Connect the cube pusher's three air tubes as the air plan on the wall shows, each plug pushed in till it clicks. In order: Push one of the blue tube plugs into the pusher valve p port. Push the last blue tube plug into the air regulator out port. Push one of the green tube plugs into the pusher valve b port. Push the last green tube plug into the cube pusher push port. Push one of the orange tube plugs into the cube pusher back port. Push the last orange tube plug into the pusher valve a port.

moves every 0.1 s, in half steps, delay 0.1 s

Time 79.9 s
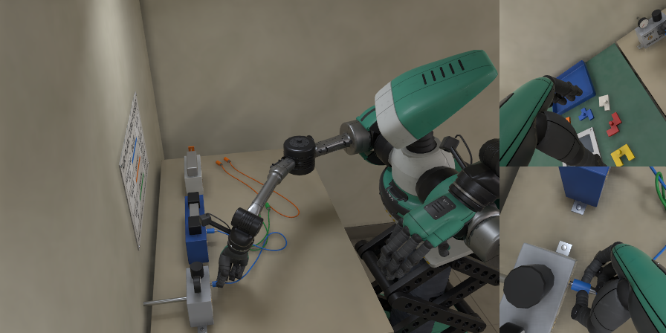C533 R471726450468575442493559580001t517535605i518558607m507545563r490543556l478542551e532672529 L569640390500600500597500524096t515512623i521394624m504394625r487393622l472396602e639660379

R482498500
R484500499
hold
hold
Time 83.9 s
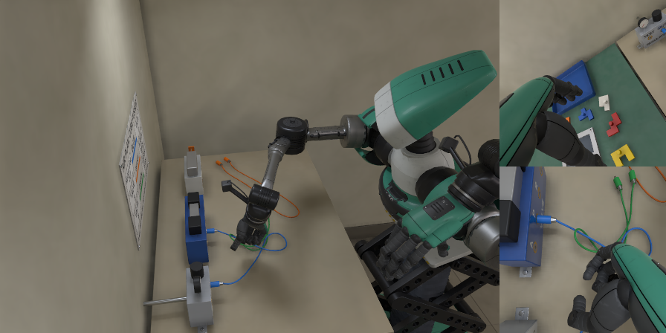C533 R484714480452584474528543586012t518528606i518567608m507543574r490541565l479539560e527662548 L568641390500600500597500524096t515512623i521394624m504394625r487393622l472396602e639660379

R529488574517536493500r500499501e504454522
R527492576516536491500e504458522
R525492577516536491500e509454525
R523496577516536491500e508460519
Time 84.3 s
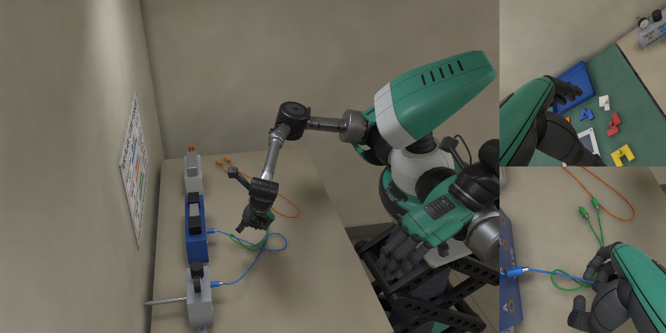C533 R489712495452587494548533581012t518527606i518567608m507543574r490540566l479539560e527655552 L569641390500600500597500524096t515512623i521394624m504394625r487393622l472396602e639660379

R523496577516536489500e510460518
R523504577514536487500e509470523
R521506577514536489500e509472525
R521514577514538487500e503488526
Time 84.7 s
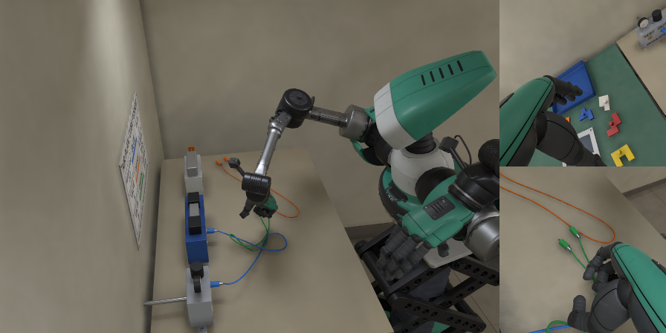C533 R494712512459590515570520569012t518527606i518567608m507543574r490540566l479539560e529647557 L568640390500600500597500524096t515512623i521394624m504394625r487393622l472396602e639660379

R519522574512536487500
R514532569512534487500
R508538562510534488500
R506546550509530486500
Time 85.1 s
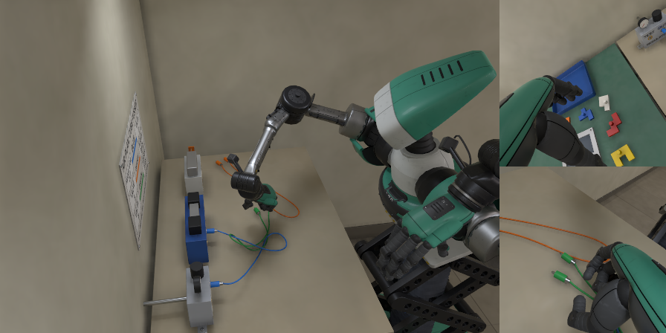C533 R498718528473591532586508550012t518527606i518567608m507543574r490540566l479539560e529647564 L568640390500600500597500524096t515512623i521394624m504394625r487393622l472396602e639660379

R503544534508524488500
R500540522505518493500
R498532513502510498500
R499522506
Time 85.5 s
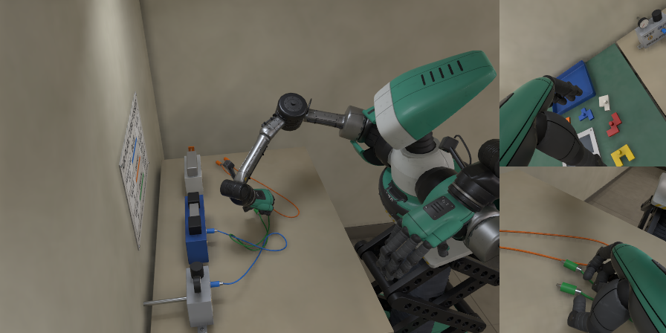C533 R499727535485591540594500535012t518527606i518567608m507543574r490540566l479539560e528654566 L568640390500600500597500524096t515512623i521394624m504394625r487393622l472396602e639660379

hold
hold
hold
hold
R499504506500498500500
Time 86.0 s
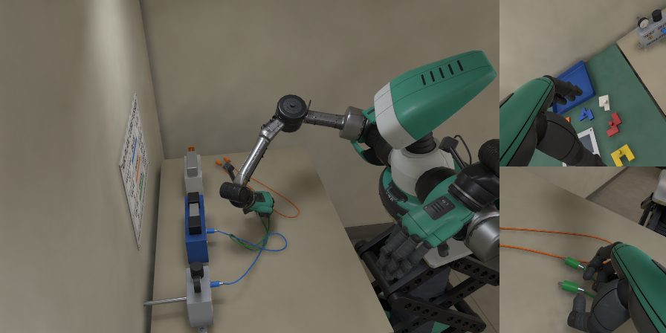C533 R499729536485591540594500535012t518527606i518567608m507543574r490540566l479539560e527656566 L569640390500600500597500524096t515512623i521394624m504394625r487393622l472396602e639660379

R500510510500496500500
R500514512500494500500
R498516511500494500500
R498514509
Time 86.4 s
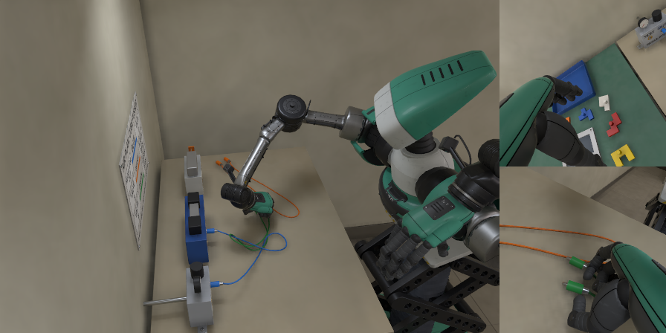C533 R498731538484591539593500538012t518527606i518567608m507543574r490540566l479539560e527656567 L568640390500600500597500524096t515512623i521394624m504394625r487393622l472396602e639660379

R497510507
R496508503
R494510499
R495510497
